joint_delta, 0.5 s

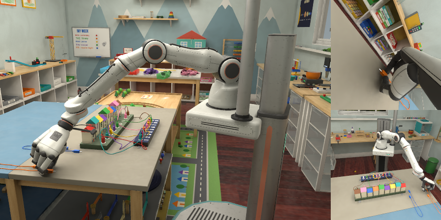R joints -39 70 61 -104 -34 56, 627 593 761, 40 14 -91, -31 95 1, 0, tips 25 52 153, 26 81 156, 9 62 97, -14 57 87, -30 57 78. Torso joints 576. Base. Camera -274 1303 1338, 43 -86 -28, -89 -45 2

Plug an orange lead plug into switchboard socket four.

R490350762694515260500t501506498i501494498m500501493r499502494l499502495 B500500500
